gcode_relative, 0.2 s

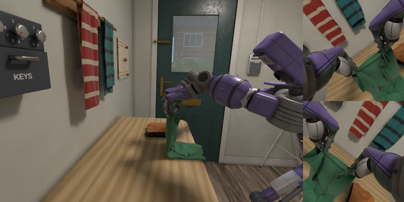R 714 -73 227, 23 9 -97, 95 18 25, 0, tips 14 40 125, 22 50 125, 3 51 126, -12 47 122. L 713 55 228, 24 -9 -97, -96 14 -25, 0, tips 13 -40 125, 21 -51 126, 4 -49 125, -13 -47 121. Base. Camera 760 788 449, 5 -98 -21, -100 -6 2

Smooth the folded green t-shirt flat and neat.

T1 G91 G1 X-3.1 Y-0.5 Z-1.0 A0.0 B0.0 C0.0 S0.5
T2 G91 G1 X-2.9 Y0.2 Z-1.1
